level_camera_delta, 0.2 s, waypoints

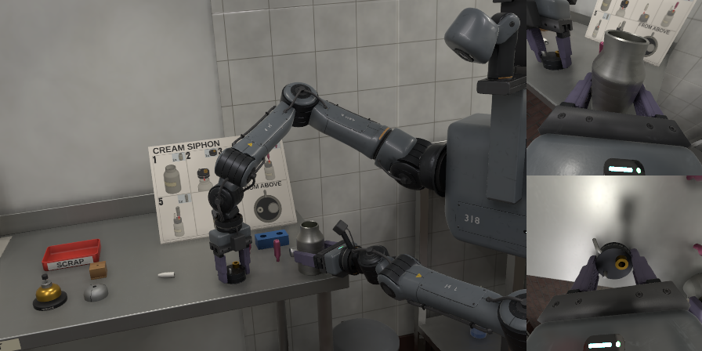R -123 637 1191, 0 100 0, 81 0 58, 57. L 72 605 1216, -67 14 72, 73 0 68, 70. Base. Camera 1504, -2 31 95, 100 8 0

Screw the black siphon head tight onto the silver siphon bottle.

R500499500500500500490 L500500500500500500490 B500500500
